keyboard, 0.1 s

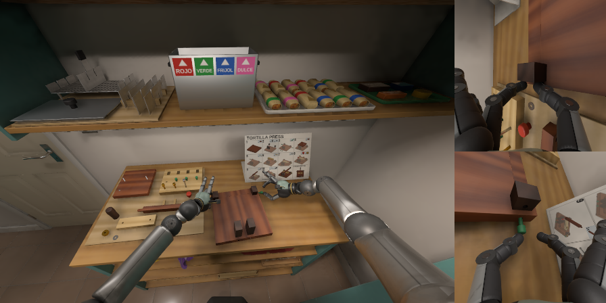R 222 753 518, -73 58 36, 1 -51 86, 21, tips 0 -20 144, 23 103 129, 0 19 146, -23 101 130. L -91 730 460, 27 67 69, 5 71 -70, 9, tips 0 14 145, 23 -102 129, 0 -13 147, -23 -99 133. Base. Head 0 41. Camera 797, 0 66 75, 100 0 0

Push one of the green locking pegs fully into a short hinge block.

R> a3 x2 L> middle 0 2 0
